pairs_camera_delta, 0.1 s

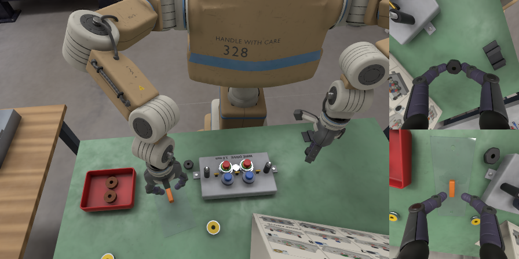R -71 167 700, 5 56 83, 95 -29 13, 28, tips 0 -23 146, 0 22 147. L 337 63 718, 5 56 82, 50 -73 47, 25, tips 0 21 146, 0 -21 147. Base. Camera 731, -5 -56 -82

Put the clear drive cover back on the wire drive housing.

R: position x=-7 y=+11 z=+12 rotation rx=-0.5 ry=-0.4 rz=+0.0 thumb thumb_x=+0 thumb_y=+0 thumb_z=+0 index index_x=+0 index_y=+0 index_z=-1 | L: position x=+0 y=+0 z=+0 grip=-15 thumb thumb_x=+0 thumb_y=-16 thumb_z=-5 index index_x=+0 index_y=+23 index_z=-9 | base forward=+0 left=+0 turn_left=+0.0
